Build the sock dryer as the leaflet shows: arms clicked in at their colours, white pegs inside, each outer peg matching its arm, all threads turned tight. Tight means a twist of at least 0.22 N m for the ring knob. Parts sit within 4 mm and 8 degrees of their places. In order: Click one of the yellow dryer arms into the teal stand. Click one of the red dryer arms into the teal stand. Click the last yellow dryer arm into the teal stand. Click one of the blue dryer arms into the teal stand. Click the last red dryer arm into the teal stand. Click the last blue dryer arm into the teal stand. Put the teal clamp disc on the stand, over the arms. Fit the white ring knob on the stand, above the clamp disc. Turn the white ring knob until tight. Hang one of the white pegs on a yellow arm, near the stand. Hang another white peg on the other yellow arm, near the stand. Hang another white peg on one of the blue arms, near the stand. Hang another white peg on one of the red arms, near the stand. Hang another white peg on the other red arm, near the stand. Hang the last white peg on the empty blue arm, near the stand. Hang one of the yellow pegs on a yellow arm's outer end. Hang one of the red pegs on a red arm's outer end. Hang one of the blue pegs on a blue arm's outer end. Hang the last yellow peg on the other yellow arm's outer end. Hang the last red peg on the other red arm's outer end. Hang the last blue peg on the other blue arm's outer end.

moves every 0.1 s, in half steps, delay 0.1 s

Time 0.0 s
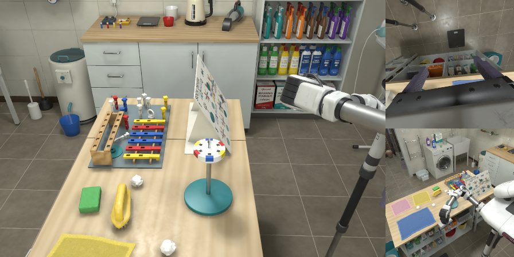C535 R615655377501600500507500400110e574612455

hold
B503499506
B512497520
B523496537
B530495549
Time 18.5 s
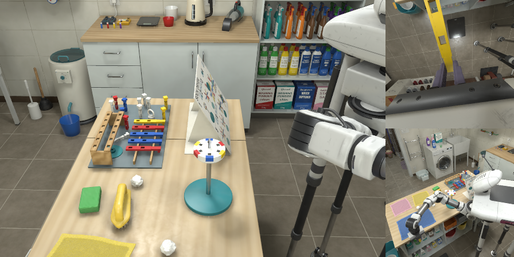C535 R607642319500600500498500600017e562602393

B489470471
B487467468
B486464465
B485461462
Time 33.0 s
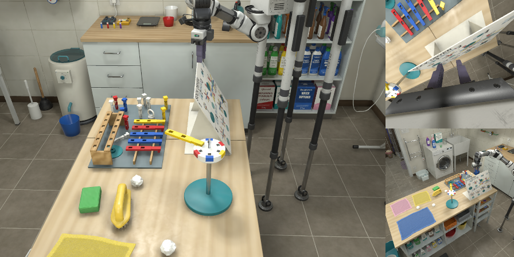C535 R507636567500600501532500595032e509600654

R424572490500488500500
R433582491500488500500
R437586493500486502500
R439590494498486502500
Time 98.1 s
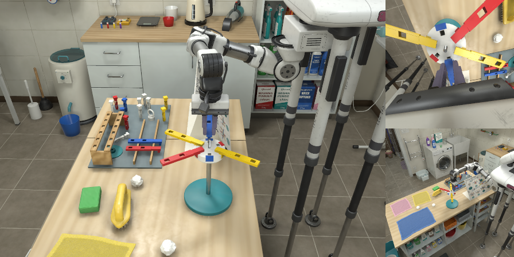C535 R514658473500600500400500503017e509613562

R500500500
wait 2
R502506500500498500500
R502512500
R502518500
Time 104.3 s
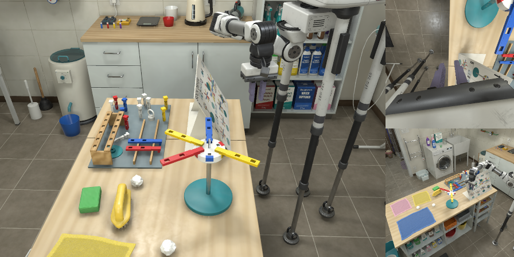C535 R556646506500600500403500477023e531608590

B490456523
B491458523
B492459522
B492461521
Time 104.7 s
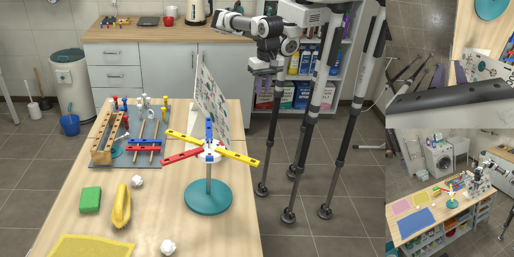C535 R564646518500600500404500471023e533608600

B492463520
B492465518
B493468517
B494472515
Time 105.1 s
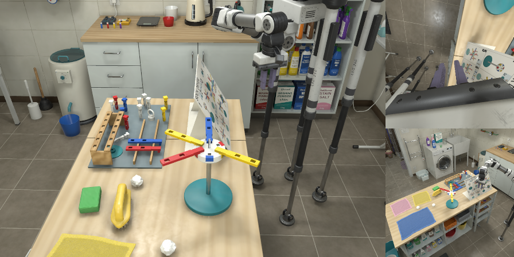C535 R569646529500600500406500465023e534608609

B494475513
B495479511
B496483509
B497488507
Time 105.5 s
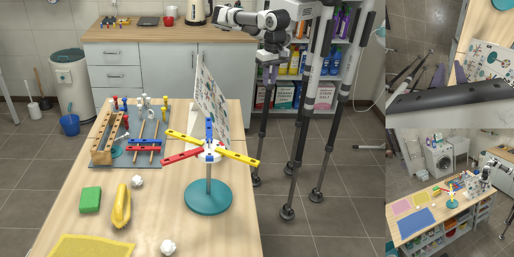C535 R573646536500600500408500462023e534608615

B498492504
hold
B501497501
B502494504
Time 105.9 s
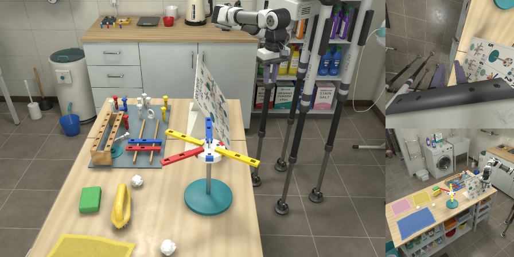C535 R573646537500600500408500461023e534608617

B503490507
B504485509
B506480511
B507475514
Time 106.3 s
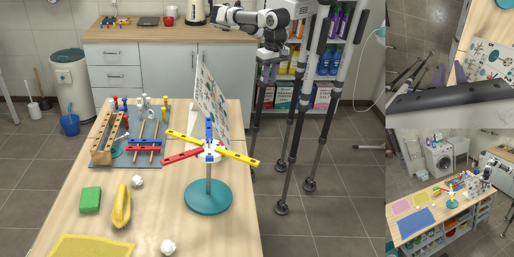C535 R573646539500600500409500459023e533608617

B509471516
B510468518
B511466520
B511463522
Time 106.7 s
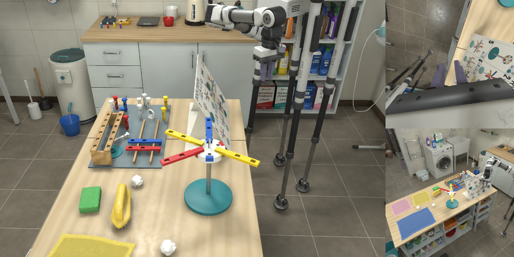C535 R571646545500600500411500454023e527608620

B512461523
B513459524
B513458524
B513457525
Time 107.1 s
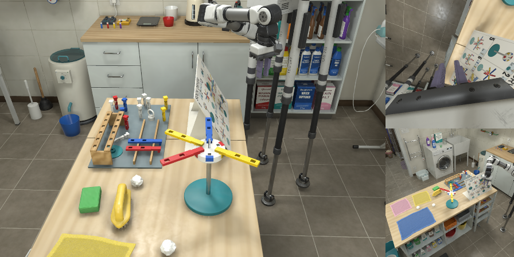C535 R568646551500600500415500448023e519608624

B513457525
B514457525
B513459524
B512460523
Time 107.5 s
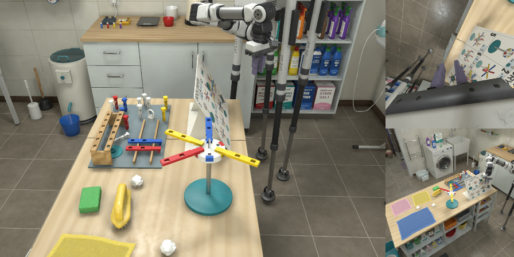C535 R565646559500600500419500442023e510608627

B512462522
B511465520
B510468519
B509471517
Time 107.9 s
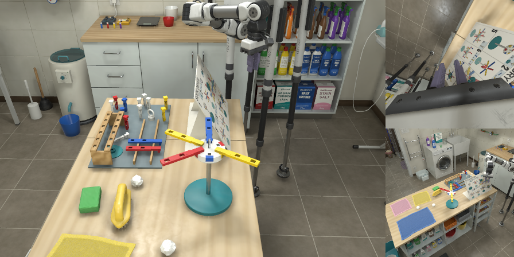C535 R561646565500600500423500436023e502608629

B508475515
B506479512
B505483509
B503488507
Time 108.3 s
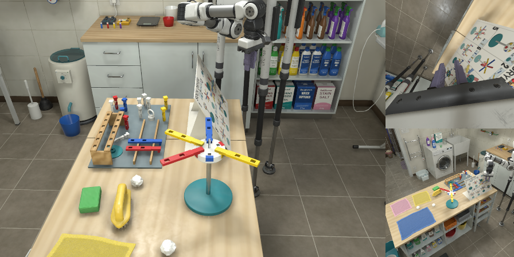C535 R559646568500600500426500433023e497608631

B502493504
B502497503
B510495506
B523489514
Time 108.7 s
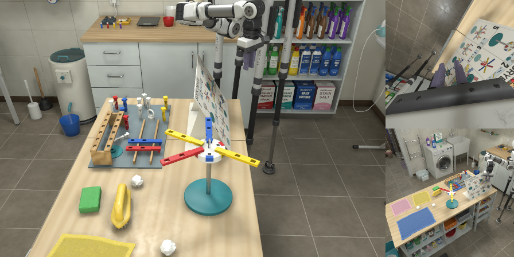C535 R558646569500600500426500432023e495608631

B536482521
B542480524
B539481522
B528486517
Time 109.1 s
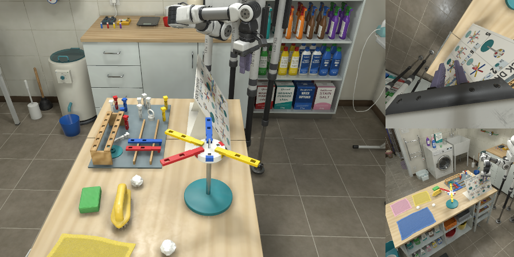C535 R552646561501600500431500428023e487608620

B513493508
hold
hold
hold
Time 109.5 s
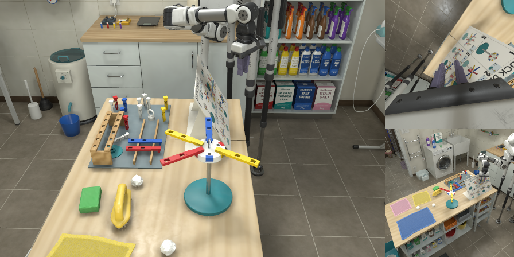C535 R551646558500600500432500426023e483608614

hold
hold
hold
hold
R489500495500498500509
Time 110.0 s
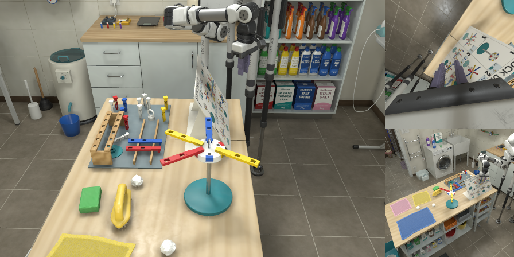C535 R551646558500600500432500426023e483608615

R475498491500496500500
R452498481500490500500
R431498473500486500500
R412500467500482500500
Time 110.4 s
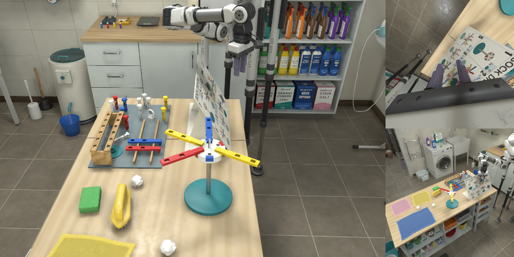C535 R546646556500600500435500424032e481608616

R404500464500480500500
R399500461500480500500
R399502461500480502500
R399506463500480502500
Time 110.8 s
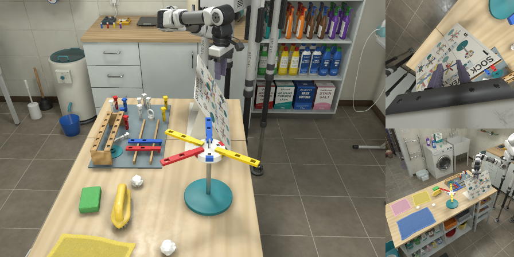C535 R525646548501600500447501415032e475612619

R401510462500478500500
R401516462500476500500
R403524462500476502500
R408536464498478502500
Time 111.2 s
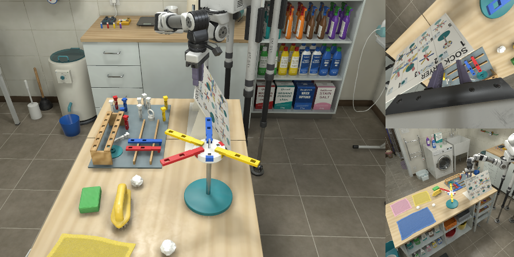C535 R504648540501600500462501408032e472615620

R412546465498478500500
R416558467500480500500
R424568470500480502500
R433578473498480502500
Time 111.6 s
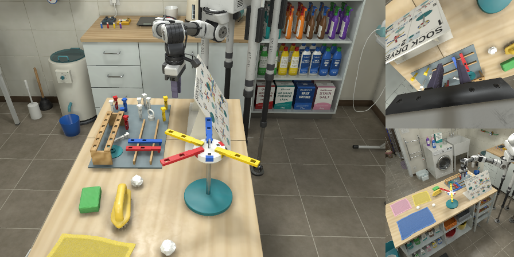C535 R484657532501600500477501403032e471621619

R439584474498480500500
R445590478500480500500
R456594481500480502500
R468594485498486502500
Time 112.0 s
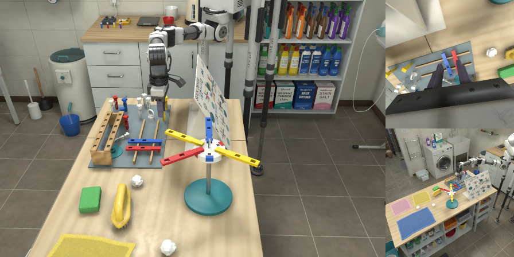C535 R470675527501600501492501400032e471630616

R479592490
R487586495
R498580498
R500558500
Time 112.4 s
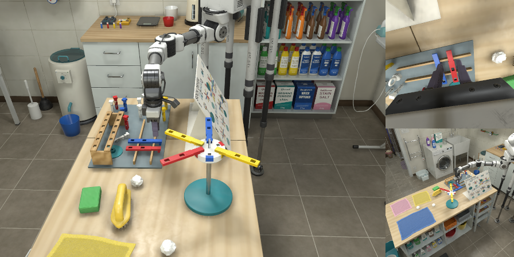C535 R465695525500600500498500400032e471640615

R500536500
R500516500
hold
hold
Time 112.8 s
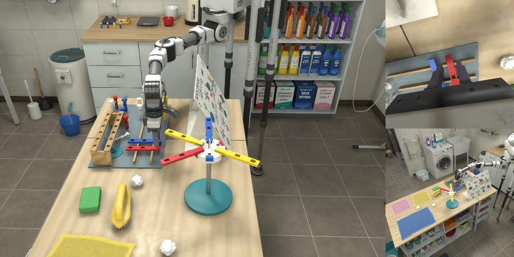C535 R465705525500600500498500400032e471644615

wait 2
R500510500
R500520502
R500528502500502500500
R498530500
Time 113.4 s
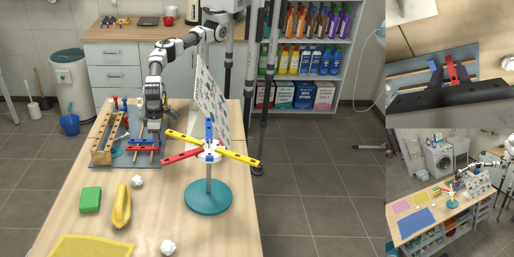C535 R465707525500600500498500400032e471645615

R498528500
R500522500500500500468
R502512500
hold
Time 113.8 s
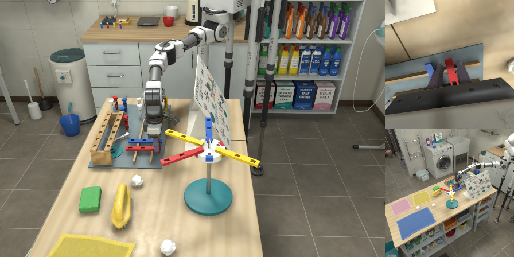C535 R465712525500600500497500400032e471648615

hold
hold
hold
R500498500
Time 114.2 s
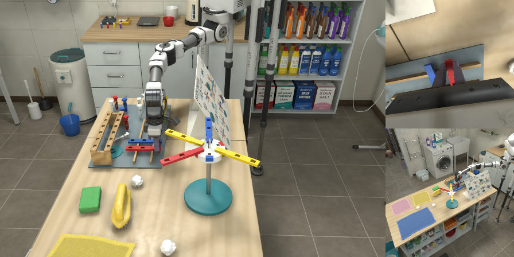C535 R465713525500600500497500400017e471648615

R500488500
R500472500
R500444500
R500418502
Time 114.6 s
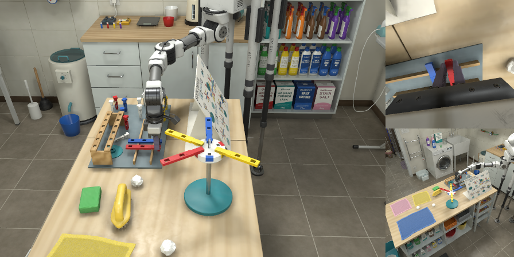C535 R465710525500600500497500400017e471647615

R509402505502506500500
R519396508502514500500
R531394511500526500500
R540398516500536500500
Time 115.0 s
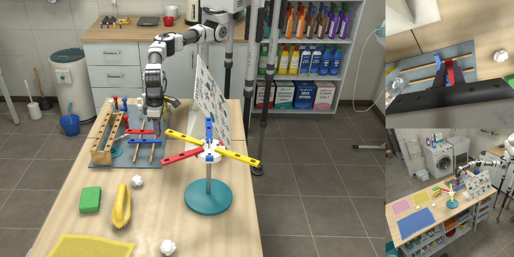C535 R467690526500600500492500400017e470637616

R546400519500542500500
R550402519500544500500
R552404519500544500500e507458507
R554408520500544498500
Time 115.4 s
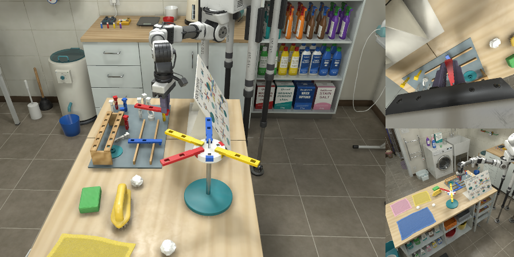C535 R477668529499600500463499407017e470625619

R563414523502544498500
R571420527502546500500
R582430529500548500500
R586440533500548500500
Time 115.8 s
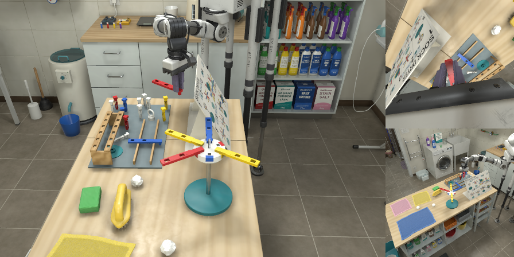C535 R490649535500600500434500425017e472616619

R590454537500550500500
R597464538500550498500
R601476539500548498500
R603484539500548500500
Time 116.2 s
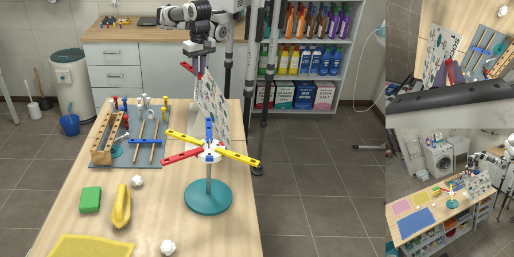C535 R510638542500600499411499454017e475609621

R605494539502546500500
R605498539502544498500
R605500539500544498500
R603500539500542498500
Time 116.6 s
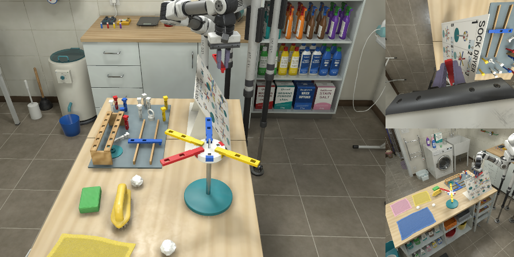C535 R532636551500600500401500487017e479603620

R594500536500540500500e535484484
R584500531500536500500e531504474
R561502522500526498500e524512477
R536502512500514498500
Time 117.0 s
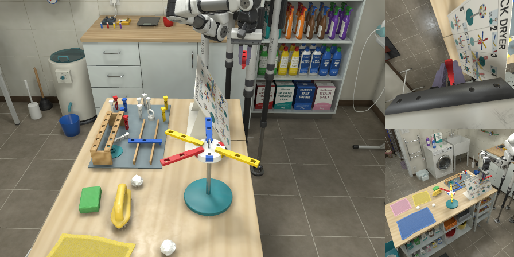C535 R553636559499600500401499516017e487600616

R515500506500506500500
R504500504500502500500
hold
hold
